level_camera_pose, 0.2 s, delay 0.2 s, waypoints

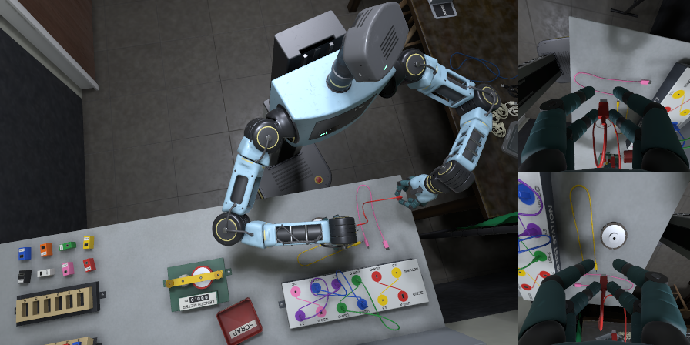R 254 1030 63, 15 99 5, -34 0 94, 23, tips 19 -20 131, 19 20 131, -19 11 131, -19 -12 131. L 497 1031 182, -18 98 -7, 34 -1 -94, 23, tips 19 20 131, 19 -20 131, -19 -13 130, -19 13 130. Base. Camera 1209, 0 97 25, 100 0 0
R564757266515599505466500594023t500500500i500500500m500500500r500500500 L624758296482598493534499406023t500500500i500500500m500500500r500500500 B500500500

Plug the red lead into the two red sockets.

R563758264516599506466500594024m500485493r500517492 L624758293482598494533500406024m500517492r500483492 B574444426
